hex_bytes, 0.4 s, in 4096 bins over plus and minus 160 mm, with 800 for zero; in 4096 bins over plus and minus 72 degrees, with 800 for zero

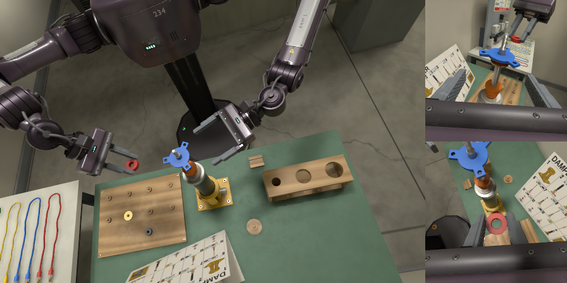R -350 575 214, 57 82 -10, -16 -1 -99, 32. L -143 597 259, -87 17 -46, -47 -9 88, 95. Base. Camera 1745, -19 89 40, 98 21 0

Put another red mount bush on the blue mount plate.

BEE6957A88227FE7CAFFF7CC6E78B669B88788E240800800800
